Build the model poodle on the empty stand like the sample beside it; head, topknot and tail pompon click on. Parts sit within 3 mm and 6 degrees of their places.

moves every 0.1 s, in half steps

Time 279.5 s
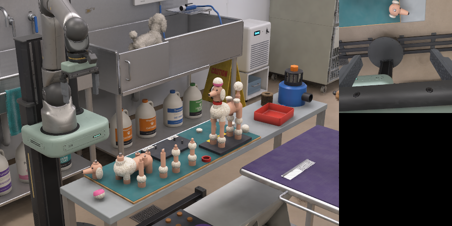C521 R424641648500600500431500428110e386575730

hold
B500505500
B500516500
B500531500
B500544500
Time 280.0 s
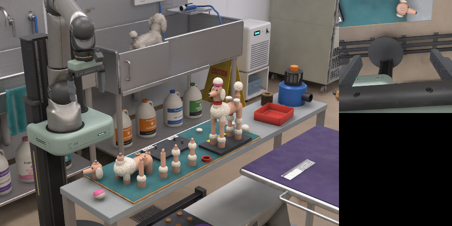C521 R430641655500600500431500428110e391575735

B501552500
B501555500
B500553500
B500545500
B500533500
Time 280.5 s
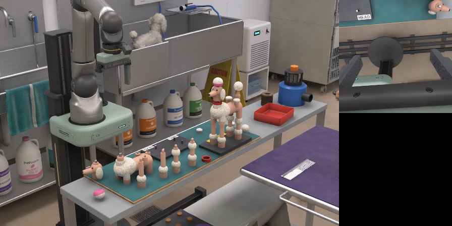C521 R450641675500600500431500428110e411575756

B500518500
hold
hold
hold
hold
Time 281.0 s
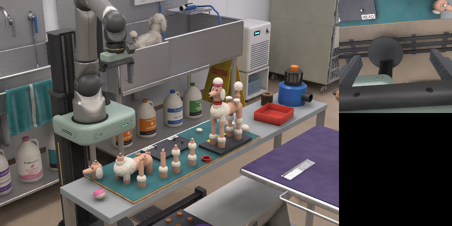C521 R451641677500600500431500428110e414575759

hold
hold
R504508489
R511518475500500500491
R520532455
R526542440500500500487
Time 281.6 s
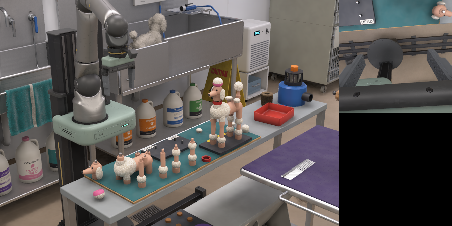C521 R454645671500600500431500428101e417577753

R528550427
R530554426500500500487
R531554425
R531554425499500498488
R530552426
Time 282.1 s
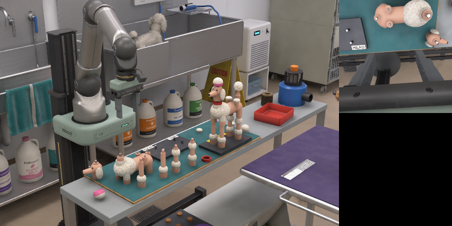C521 R462659651500600501431500428063e428586733

R530552426498500501487
R531554425
R531554425499500498492
R530550429
R526546434
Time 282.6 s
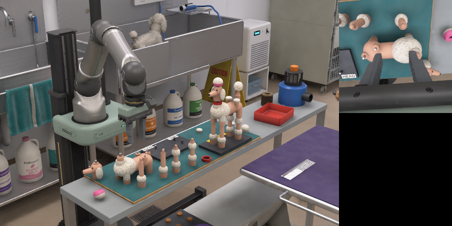C521 R471674630500600500431500428042e437602713

R522534451
R513522469
R507510486
hold
R500498500
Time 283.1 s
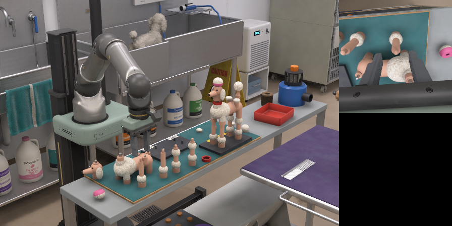C521 R474680622500600500431500428042e440611705

hold
hold
hold
R500512500
R497528500
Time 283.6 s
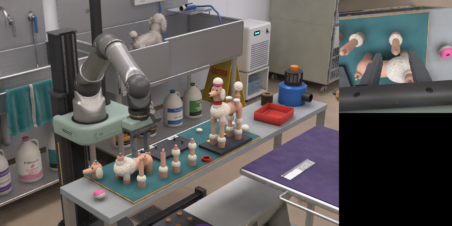C521 R474681622500600500431500428042e440611705

R498548501
R500560500
R502558499
R500548500
R500532500
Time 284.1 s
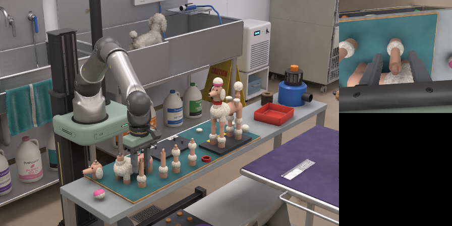C521 R474696622500600500431500428042e440614703

R500520500
hold
R500502500
R500500500500500500465
hold
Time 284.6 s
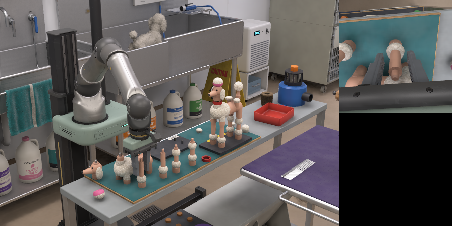C521 R474697622500600500431500428021e441615703

hold
hold
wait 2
R500486500
R501470502
R501450507
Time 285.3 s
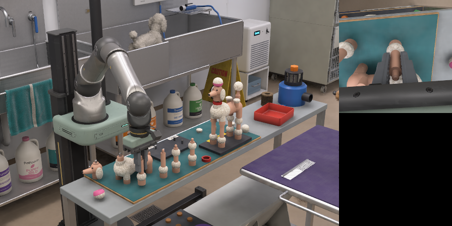C521 R474694622500600500431500428016e440614703

R504434517
R511424535
R517428556
R523444575
R527462586
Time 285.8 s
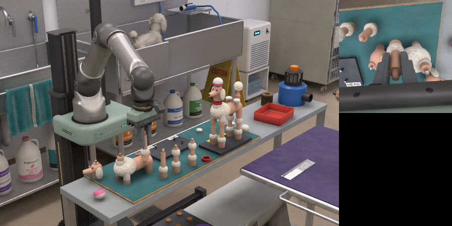C521 R477676634500600500431500428016e439601715

R529478592
R528488594
R529494595
R529498595
R529508595
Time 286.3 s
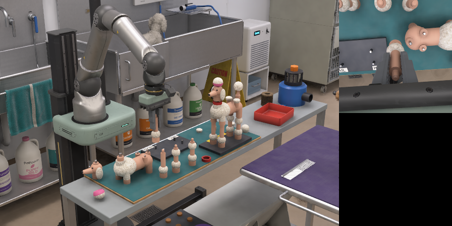C521 R486673661500600500431500428016e437588733

R527520589
R521542573
R516560554
R510556528
R503540510
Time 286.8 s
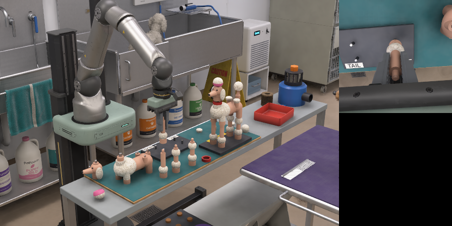C521 R491684678500600500431500428016e438586740

R500522503
hold
hold
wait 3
R500498497
hold
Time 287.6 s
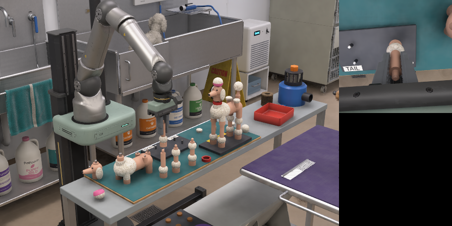C521 R491687678500600500431500428016e439586739

hold
hold
R498506501
R498512501
R498514501
R500516500
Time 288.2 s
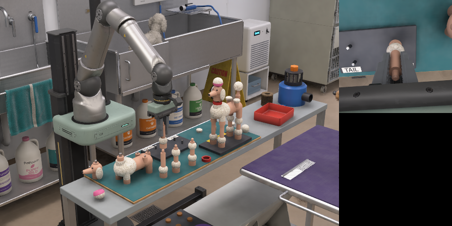C521 R491689678500600500431500428016e439587739

R500516500
R500518500
R498516501
R500514500
R500508500
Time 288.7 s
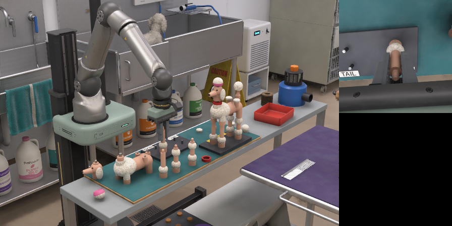C521 R491694678500600500431500428016e440588737

hold
R500502500
hold
R500502500500500500515
hold
hold
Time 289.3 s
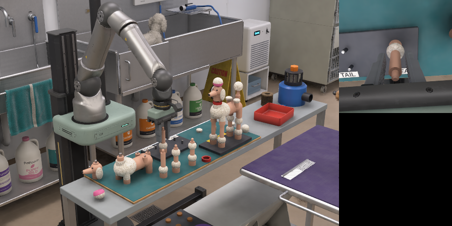C521 R491694678500600500431500428031e441588737

hold
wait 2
R500484500
R500468500
R500452500
R500444497501498502500
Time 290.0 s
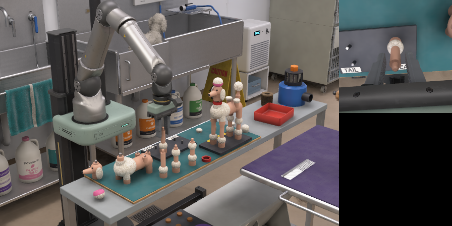C521 R491688678500600500431500428031e439586739

R506436485501490502500
R512436467500480500504
R518458449500472500500
R525484436500468500511
R530502429500466500500
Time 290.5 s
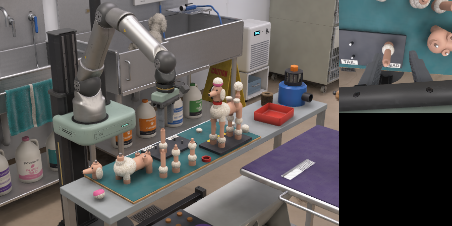C521 R495675668500600500447500415044e440589734

R527512429500464500509
R525518430500464500500
R526520434499468498500
R521516447499478498500
R515512462500488500500
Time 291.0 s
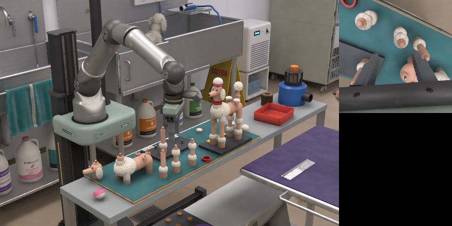C521 R502679650500600501474500403053e447602719

R508506481
R501502494499500498503
hold
R500500500
hold
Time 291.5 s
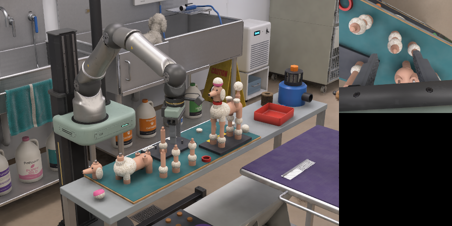C521 R502680647500600500476500403056e448604717

hold
R501518502
R503538500
R503556500
R500562500
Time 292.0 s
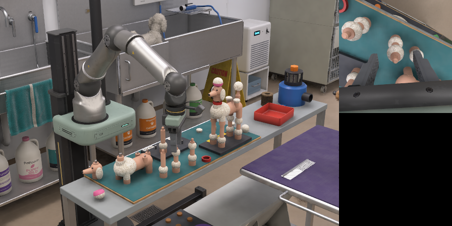C521 R503689647500600500476500403056e449606716

R498550501
R500530500
R500512500
hold
hold
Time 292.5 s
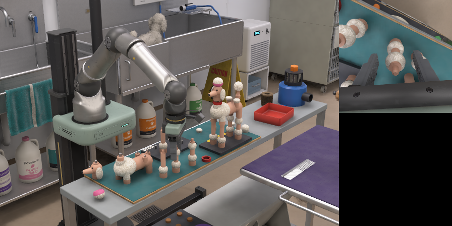C521 R503695647500600500476500403056e450607715

R500500500498500501462
hold
hold
hold
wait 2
R501486504
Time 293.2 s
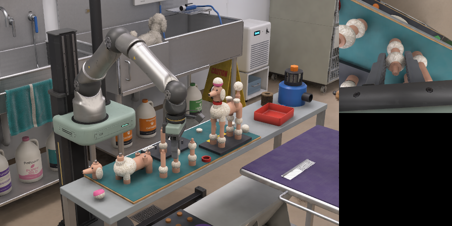C521 R503695647500600499476499403029e450607715

R501472514500502500500
R504466543500510500500
R509466570501520502500
R512470594501528502500
R513478604500534500500
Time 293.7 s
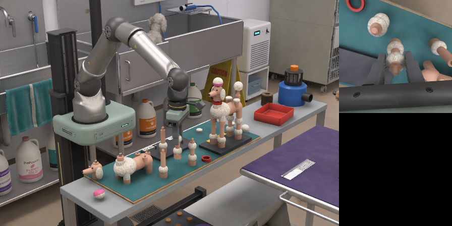C521 R505687662499600500463500407029e448598726

R512480606500536500500
R512482606502536499500
R513488604502536499500
R513494598501532502500
R511504574501520502500
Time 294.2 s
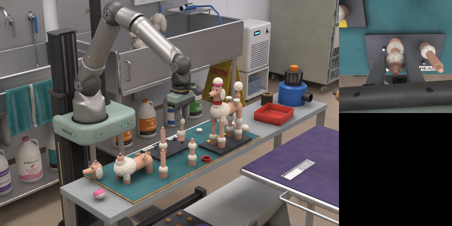C521 R508683691500600500434500425029e445587743

R506512545500510500500
R501510520
hold
hold
hold
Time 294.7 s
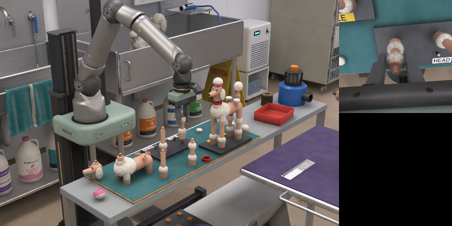C521 R509685697500600500430500428029e445586746

R500504500
R500510500
R500514500
R500514500
R500516500
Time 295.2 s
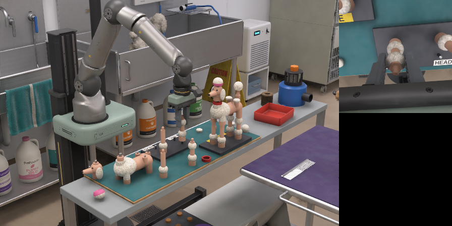C521 R509688697500600500431500428029e445587746

R500516500
R500516500
R500514500
R500510500
hold
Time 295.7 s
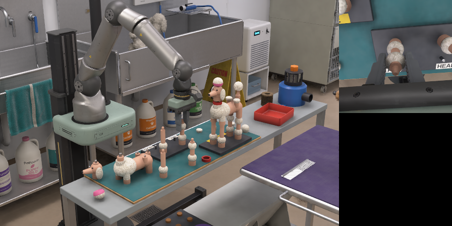C521 R509691697500600500431500428029e447588745

R500500500
hold
R500500500500500500516
hold
hold
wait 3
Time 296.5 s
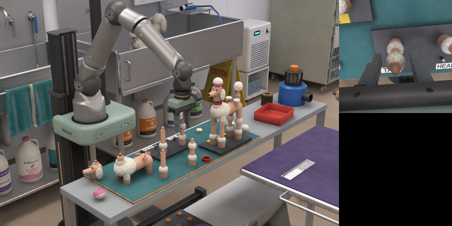C521 R509691697500600500431500428045e447588745

R500486500
R500472500
R502458499
R499448496
R490444475
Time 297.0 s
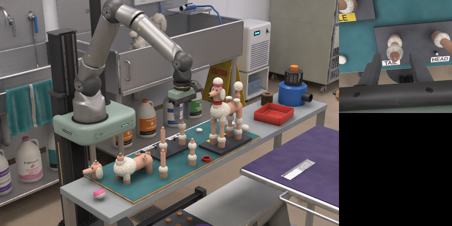C521 R509681696500600500431500428045e444586746

R481448448500500500503
R480474426
R486498413500500500504
R507512408
R528514412500500500503
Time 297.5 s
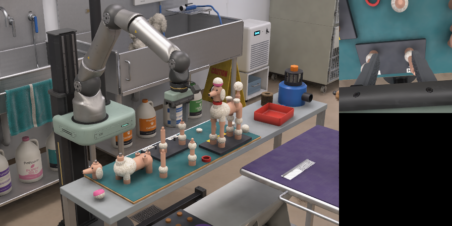C521 R507677674500600500431500428054e446590738

R546514423
R550512435500500500500
R541508453
R528506471
R514502489
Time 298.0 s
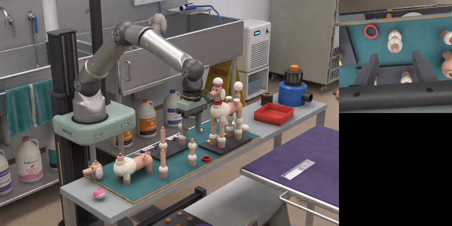C521 R517679660500600500431500428054e456603725

R505502496
hold
hold
R500516500
R498536501
R500556500
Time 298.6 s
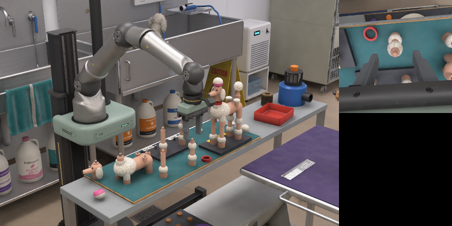C521 R517684660500600500431500428054e457605724

R501564502
R500552500
R500530500
R500512500
hold
